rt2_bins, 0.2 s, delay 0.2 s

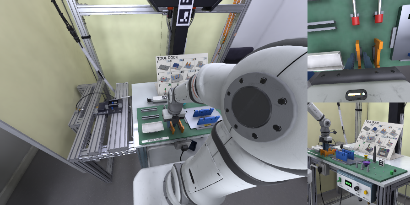R 335 -21 40, 0 0 -100, 0 -100 0, 26. Camera 5 137 562, 71 -12 -70, -16 -99 0

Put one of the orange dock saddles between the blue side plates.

0 128 128 128 128 128 128 255
